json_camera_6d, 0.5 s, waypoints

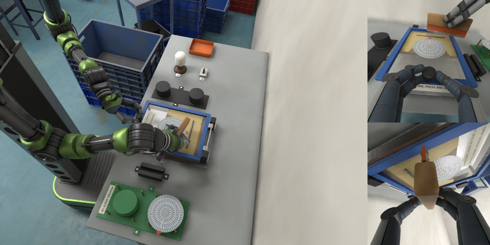R -20 43 919, 20 -16 97, -87 -49 10, 15, tips 0 -16 144, 12 17 145, -12 16 146. L -197 -26 1012, 83 47 31, -25 81 -53, 17, tips 0 20 145, 12 -16 146, -12 -12 146. Base. Camera 1761, 3 -54 -84
{"right": {"position": [-0.020, 0.043, 0.919], "rotation": [-0.454, 0.857, 0.241, -0.867, -0.488, 0.100], "gripper": 0.015, "thumb": [0.000, -0.016, 0.144], "index": [0.012, 0.017, 0.145], "middle": [-0.012, 0.016, 0.146]}, "left": {"position": [-0.197, -0.026, 1.012], "rotation": [0.499, -0.364, -0.787, -0.253, 0.807, -0.534], "gripper": 0.017, "thumb": [0.000, 0.020, 0.145], "index": [0.012, -0.016, 0.146], "middle": [-0.012, -0.012, 0.146]}, "base": [0.000, 0.000, 0.000]}

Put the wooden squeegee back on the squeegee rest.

{"right": {"position": [-0.103, 0.103, 0.878], "rotation": [-0.707, 0.587, 0.394, -0.446, -0.803, 0.395], "gripper": 0.001, "thumb": [0.000, 0.011, 0.131], "index": [0.012, -0.008, 0.134], "middle": [-0.012, -0.008, 0.135]}, "left": {"position": [-0.197, -0.025, 1.015], "rotation": [0.508, -0.357, -0.784, -0.251, 0.809, -0.531], "gripper": 0.002, "thumb": [0.000, 0.004, 0.139], "index": [0.012, -0.005, 0.142], "middle": [-0.012, -0.002, 0.141]}, "base": [0.000, 0.000, 0.000]}
